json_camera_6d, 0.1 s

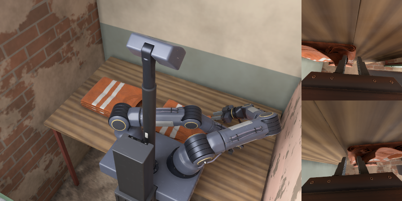R 391 96 1721, -72 16 68, -45 64 -63, 30. L 282 242 1577, -71 17 68, -45 63 -63, 30. Base. Camera 1340, 0 -70 -71
{"right": {"position": [0.391, 0.096, 1.721], "rotation": [0.532, 0.755, 0.383, -0.452, 0.636, -0.626], "gripper": 0.030}, "left": {"position": [0.282, 0.242, 1.577], "rotation": [0.533, 0.759, 0.375, -0.453, 0.630, -0.630], "gripper": 0.030}, "base": [0.000, 0.000, 0.000]}

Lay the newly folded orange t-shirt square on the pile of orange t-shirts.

{"right": {"position": [0.399, 0.091, 1.719], "rotation": [0.562, 0.748, 0.354, -0.452, 0.635, -0.626], "gripper": 0.030}, "left": {"position": [0.286, 0.248, 1.566], "rotation": [0.563, 0.751, 0.346, -0.453, 0.630, -0.630], "gripper": 0.030}, "base": [0.000, 0.000, -0.001]}
